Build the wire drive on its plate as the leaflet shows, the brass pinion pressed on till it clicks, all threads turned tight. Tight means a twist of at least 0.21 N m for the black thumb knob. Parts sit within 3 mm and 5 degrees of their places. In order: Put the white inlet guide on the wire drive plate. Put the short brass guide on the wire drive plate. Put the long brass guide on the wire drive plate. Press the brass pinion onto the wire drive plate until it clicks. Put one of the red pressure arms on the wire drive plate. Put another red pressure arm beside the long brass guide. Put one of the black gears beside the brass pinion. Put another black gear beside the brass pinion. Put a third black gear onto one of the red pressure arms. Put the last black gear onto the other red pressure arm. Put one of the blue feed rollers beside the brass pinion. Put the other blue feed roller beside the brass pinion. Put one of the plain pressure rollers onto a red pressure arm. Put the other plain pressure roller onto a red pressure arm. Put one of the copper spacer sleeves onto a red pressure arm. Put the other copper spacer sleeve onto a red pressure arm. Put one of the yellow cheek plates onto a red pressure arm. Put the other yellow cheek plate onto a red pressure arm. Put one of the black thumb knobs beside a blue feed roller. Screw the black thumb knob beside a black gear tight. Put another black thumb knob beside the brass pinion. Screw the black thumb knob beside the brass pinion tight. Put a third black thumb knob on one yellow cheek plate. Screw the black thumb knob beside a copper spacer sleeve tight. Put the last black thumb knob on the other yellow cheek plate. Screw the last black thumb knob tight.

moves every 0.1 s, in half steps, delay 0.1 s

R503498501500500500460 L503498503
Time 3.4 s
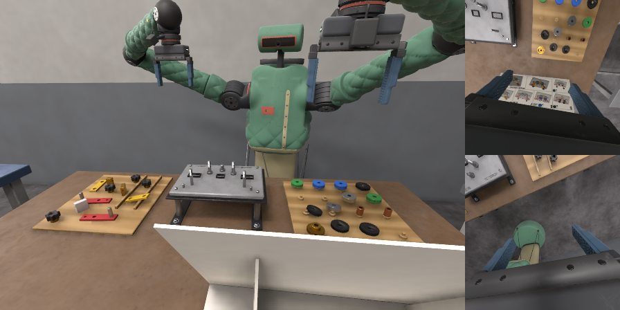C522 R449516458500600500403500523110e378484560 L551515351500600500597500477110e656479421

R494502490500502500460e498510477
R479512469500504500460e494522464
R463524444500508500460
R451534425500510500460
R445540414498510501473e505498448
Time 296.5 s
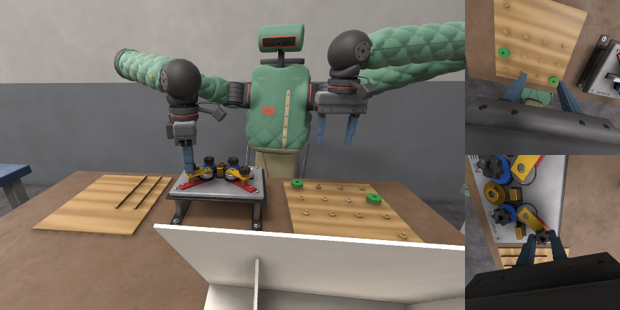C522 R472561379500600500504500400027e402496485 L566548386500600500400500509060e685485431

R501498502500614500500
R500498500500614500500e518480491
R500498500500616500500
R500498500500614500500e520478490
R499498498500616500500
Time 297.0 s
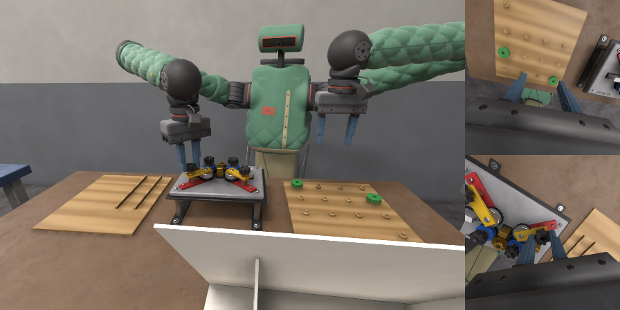C522 R472561379500600500415500447027e405489485 L566548387500600500400500509060e685485431

R499498498500616500500e523474489
R499498498498616501500
R497498499498614501500e524474490
R497498497498616501500
R497498497498616501500e528472489
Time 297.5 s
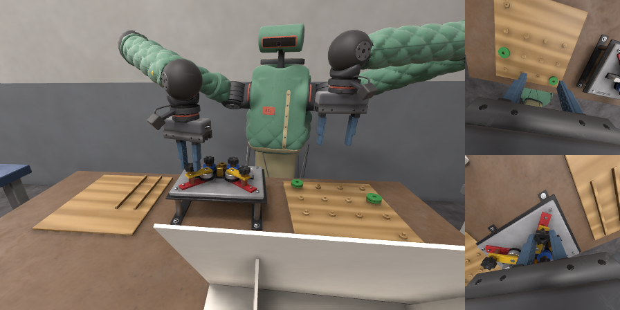C522 R473561379500600500412500548027e409481486 L566548386500600500400500509060e685485431

R496498500498614501500
R496498500499614503500e532468489
R496498500501616502500e536464488
R496498500500614500500
R494498502501616502500e541466488
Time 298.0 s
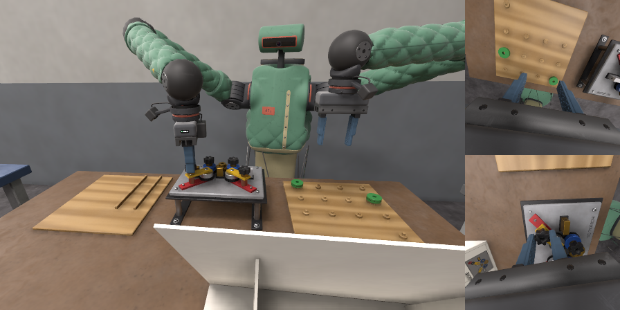C522 R473561379501600500512500599027e416469487 L566548386500600500400500509060e685485430

R494498502501616502500
R494498502501586502500e535476486
R495498504501538502500
hold
hold
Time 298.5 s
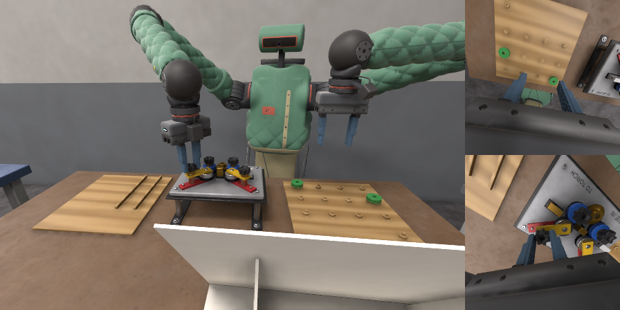C522 R473562378500600500573500568027e422462488 L567548386500600500400500509060e685485431

R499498503500500500500
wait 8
R499498503500500500511
hold
hold
hold
hold
hold
hold
hold
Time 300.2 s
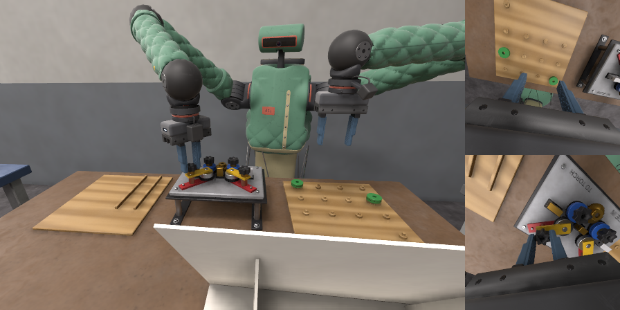C522 R473562378501600500573500568038e422462488 L566548386500600500400500509060e685485431

R499496503500482500500e486534482
R500496504501440502500e451578480
R495500504500406500500e440598479
R493500503500392500500
R497498503500390500500
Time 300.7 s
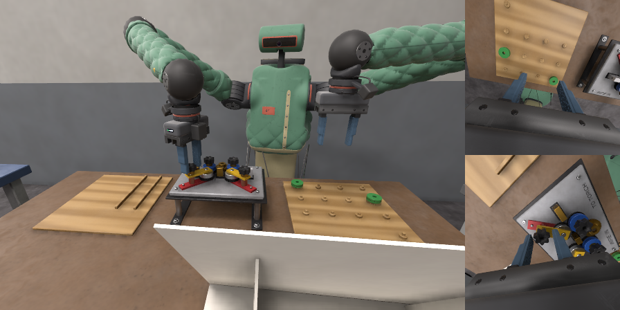C522 R473562378500600500532500595038e411476487 L566548386500600500400500509060e685485431

R501496504500388500500e486546482
R501496502500390500500
R501496502500388500500e493540481
R501500502500390500500
R501498502500390500500e495536483
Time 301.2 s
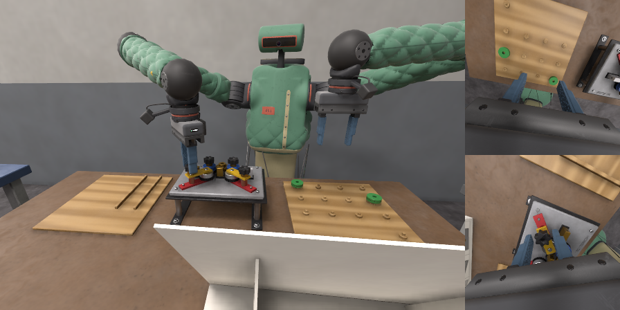C522 R473561379500600500435500576038e406486486 L566548386500600500400500509060e685485431

R499498503500390500500
R499496503500390500500e496534484
R501498504500392500500
R501496502500390500500e500532483
R501500502500390500500
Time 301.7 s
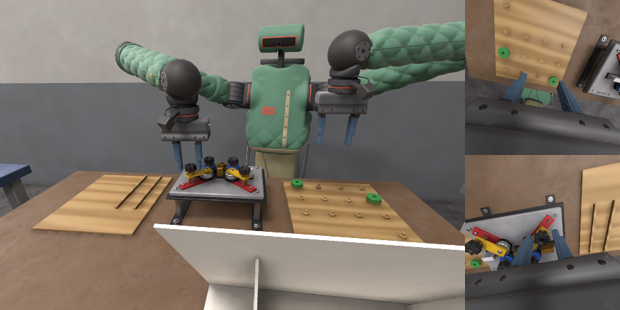C522 R472561379500600500400500493038e404492485 L566548386500600500400500509060e685485431

R501496502500390500500e502528482
R499498503500390500500
R501496502500390500500e502526484
R501498502500390500500
R501496502498390501500e502526484
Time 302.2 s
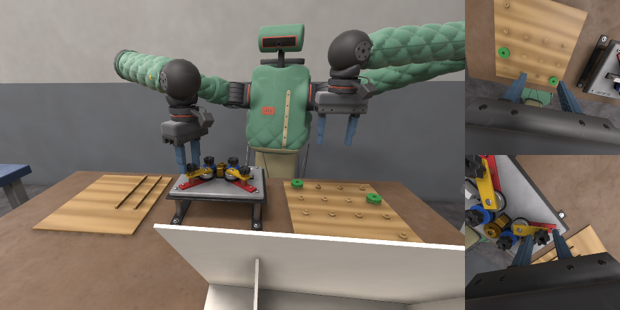C522 R472562379500600500464500407038e401499484 L566548386500600500400500509060e685485431

R501498502498390501500
R501498504500390500500e503524486
R499498503500392500500
R499496503500390500500e503524486
R501498502500408500462
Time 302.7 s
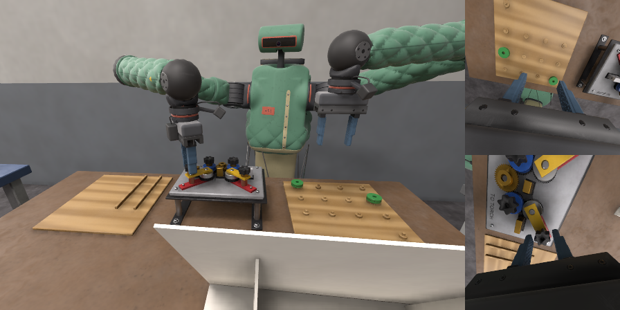C522 R472561379500600500561500421038e400504483 L566548386500600500400500509060e685485431

R501496502500448500500
hold
hold
hold
hold
R500498504500544500500e508496493
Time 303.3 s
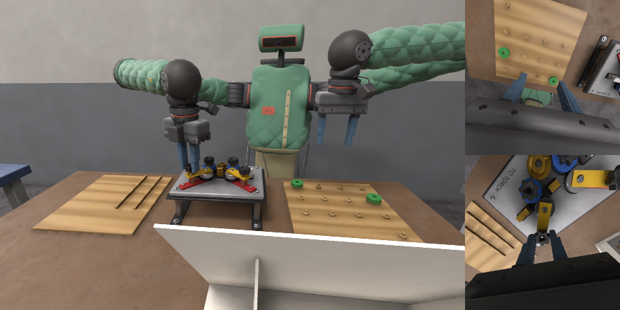C522 R473562379500600500584500445028e400506483 L566548386500600500400500509060e685485431

R500498504500590500500
R500498504500608500500e512488491
R501498502500608500500
R501498502500610500500e513486490
R501498502500610500500
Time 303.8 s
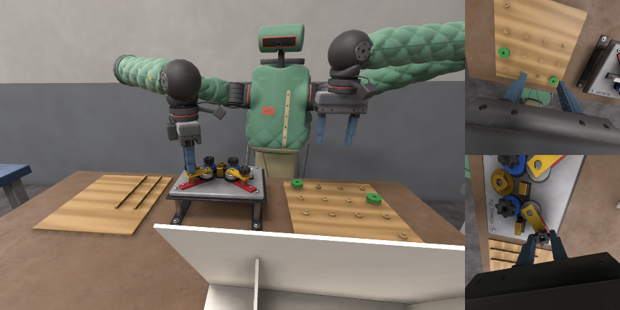C522 R472562379500600500526500404028e401502484 L566548386500600500400500509060e685485431

R501498502500608500500e513486490
R501498502500608500500
R500498500500608500500e515484490
R500498500500608500500
R500498500500608500500e515484490
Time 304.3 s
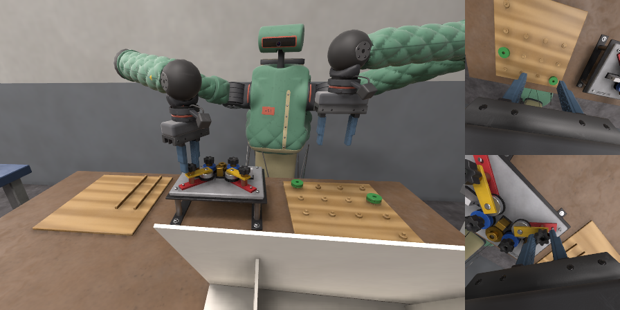C522 R473562379500600500424500435028e403495485 L566548386500600500400500509060e685485431

R500498500500612500500
R499498498500612500500e517482489
R499498498500616500500
R497498499500616500500e520476490
R497498499498614501500
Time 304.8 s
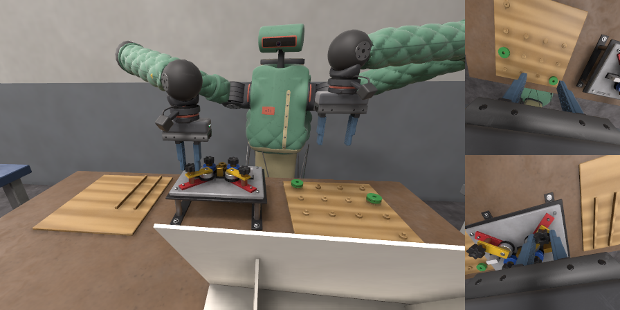C522 R473562379500600500406500533028e405488485 L566548386500600500400500509060e685485431

R497498499498614501500e520476492
R497498499498614501500
R497498499498614501500e524474490
R496498500498616501500
R496498500499616503500e528470489
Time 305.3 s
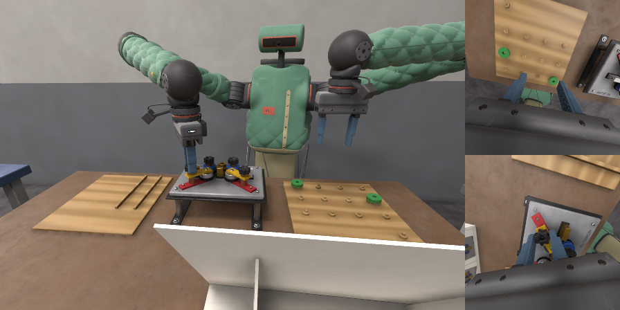C522 R473562379501600500483500599028e409480486 L566548386500600500400500509060e685485431

R496498501501614502500e531468490
R496498501500612500500
R496498501500592500500e528476489
R496498501501550502500
hold
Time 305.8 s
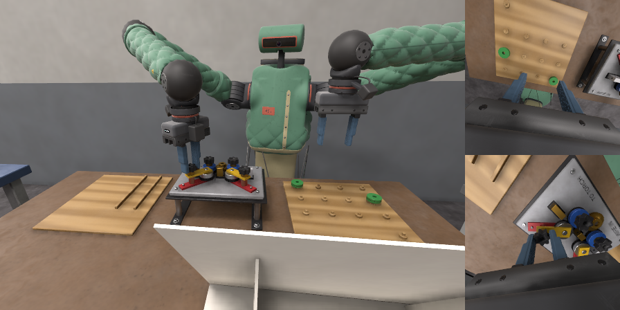C522 R473562379501600500570500571028e415471487 L566548386500600500400500509060e685485431

hold
R499498503500500500500
hold
hold
hold
R499498503500500500500
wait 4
R499498503500500500510
hold
hold
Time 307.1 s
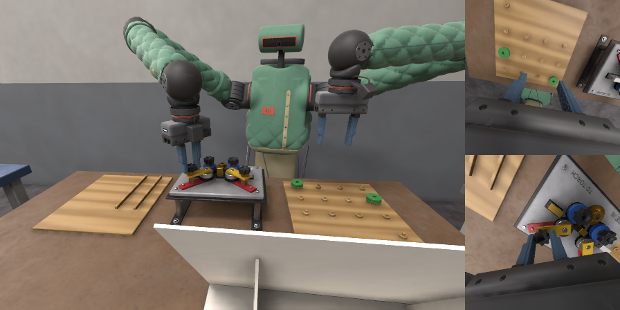C522 R473562379500600500572500570028e415471487 L566548386500600500400500509060e685485431

hold
R499496503500474500500
R499496503498430501500e490534485
R497498503498400501500
R497496503500388500500e483546483
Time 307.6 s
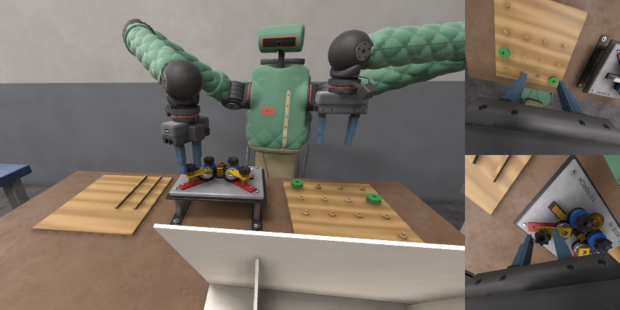C522 R473562379500600500554500584038e413474487 L566548386500600500400500509060e685485431

R499498503500388500500
R501496502500392500500e488542481
R499498503500390500500
R501496502500388500500e495538481
R499498503500390500500
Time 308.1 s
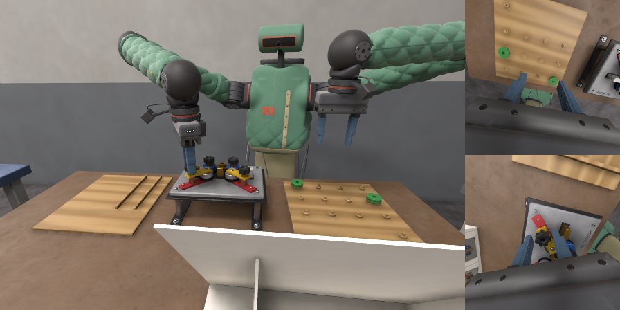C522 R472562379500600500454500589038e407484486 L566548386500600500400500509060e685485431

R501498504500390500500e495536483
R501498502500386500500
R501498502501388502500e499534481
R499498503500390500500
R501496502500388500500e499530486
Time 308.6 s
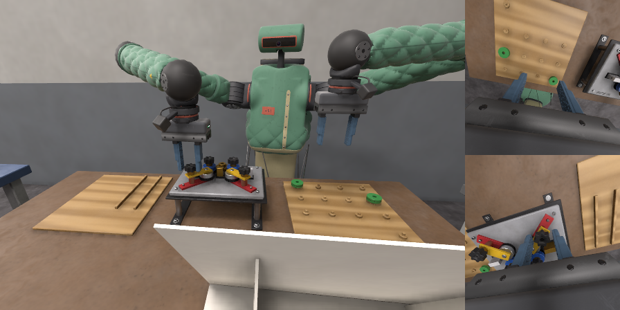C522 R472562379500600500400500506038e404491485 L566548386500600500400500509060e685485431

R501498502500390500500
R501498502500390500500e500528485
R499498503500388500500
R501496502498388501500e500528485
R501498504500390500500
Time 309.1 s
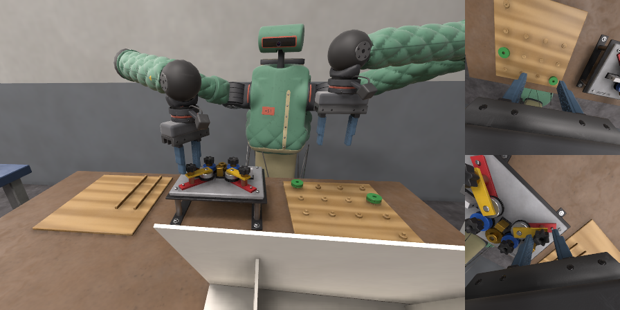C522 R472562379500600500453500411038e401499484 L566548386500600500400500509060e685485431

R501496504500390500500e503524486
R501498502500390500500
R501496502498388501500e503524486
R499498503498388501500
R499496503500390500500e506524483
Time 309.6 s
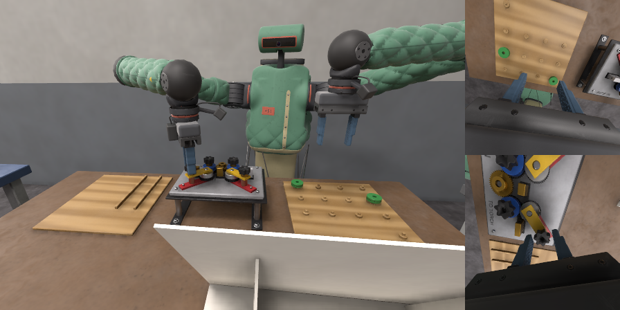C522 R472562379500600500553500415038e400504484 L566548386500600500400500509060e685485431

R501498502500416500462
R501496502500458500500
hold
hold
hold
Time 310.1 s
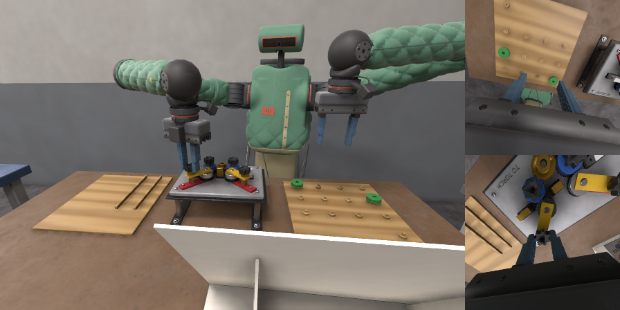C522 R473562379500600500587500451027e400506483 L566548386500600500400500509060e685485431

hold
R499498503500546500500e509496490
R499498503500592500500
R499498503500608500500e512488491
R499498503500610500500
R499498503500610500500e512488491
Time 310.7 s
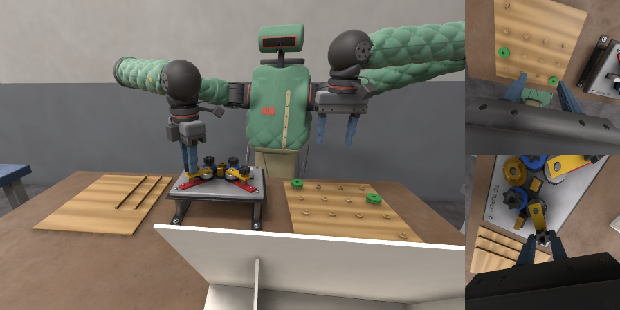C522 R472562379500600500541500409027e400503484 L566548386500600500400500509060e685485431

R499498503500608500500
R501498502500608500500e515482490
R501498502500610500500
R500498500500610500500e515484490
R500498500500608500500
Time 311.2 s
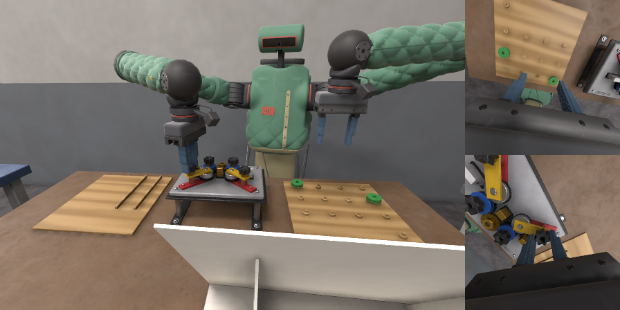C522 R473562379500600500443500418027e402497485 L566548386500600500400500509060e685485431

R500498500500608500500e515484490
R498498501500610500500
R498498501500612500500e517482489
R498498501500616500500
R497498499500616500500e520478490
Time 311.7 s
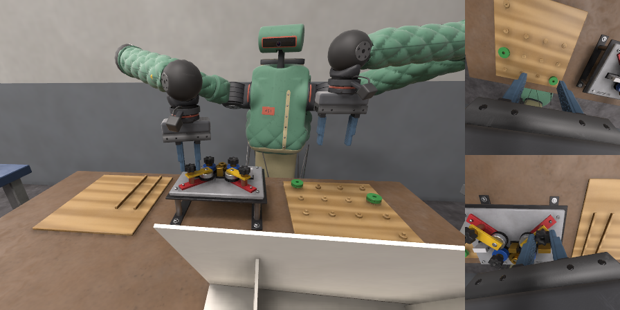C522 R473562379500600500400500507027e404491485 L566548386500600500400500509060e685485431

R497498499500612500500
R497498499498614501500e520476490
R497498499498616501500
R496498500498614501500e524472490
R496498500501614502500
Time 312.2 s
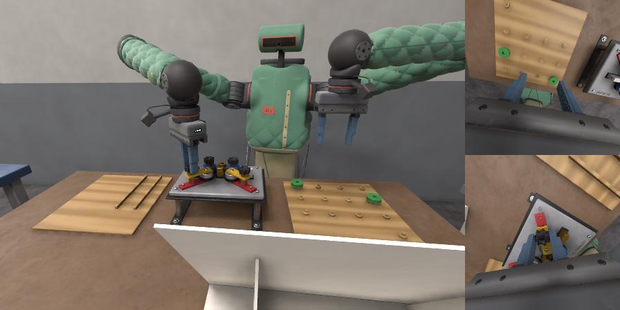C522 R473562379501600500448500586027e407485486 L566548386500600500400500509060e685485431

R496498501501612502500e526472490
R496498501499614503500
R496498501501614502500e531470490
R496498501500594500500
R496498501500550500500
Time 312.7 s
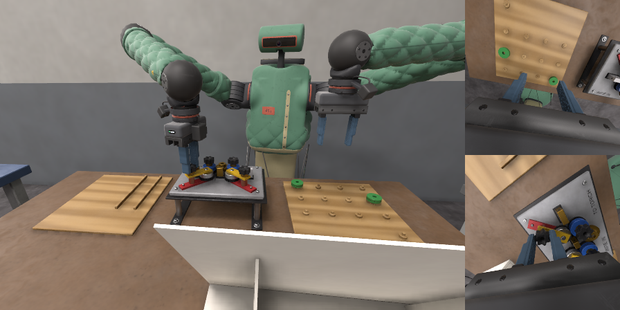C522 R473562379500600500558500582027e413474487 L566548386500600500400500509060e685486431

hold
hold
R499498503500500500500
hold
hold
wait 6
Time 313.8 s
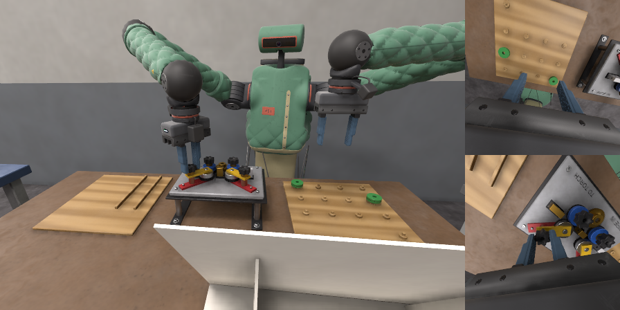C522 R473562379500600500568500574027e414473487 L566548386500600500400500509060e685485431

R499498503500500500511
hold
hold
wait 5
R499496503500476500500
R499496503498432501500e492532484
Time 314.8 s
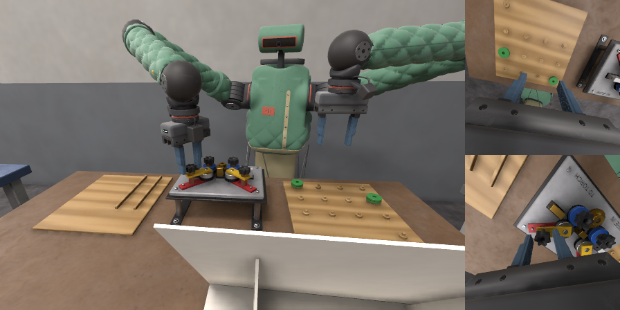C522 R473562379500600500566500575038e413474487 L566548386500600500400500509060e685485431

R497498503500402500500
R499498503500390500500e486546482
R499498503500390500500
R501498502500388500500e491540482
R501498502500386500500
